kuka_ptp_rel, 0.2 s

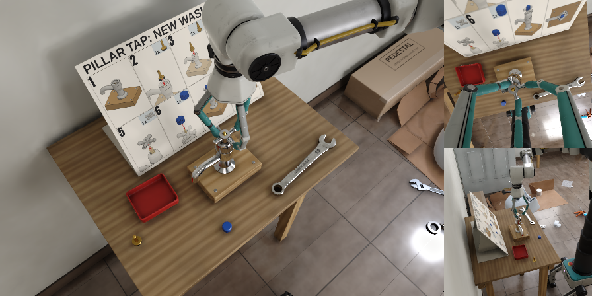R joints 80 38 -89 116 81 -89 -150, 516 -93 1001, 0 0 -100, -67 -74 0, 39, tips 0 -26 199, 21 13 199, -23 15 199. Torso joints 468. Base. Camera 177 175 1633, 43 -31 -85, -59 -81 0

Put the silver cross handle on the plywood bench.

PTP_REL {A1 1.31, A2 0.09, A3 1.04, A4 0.44, A5 1.74, A6 -1.25, A7 0.21}
GRIP(24.6)
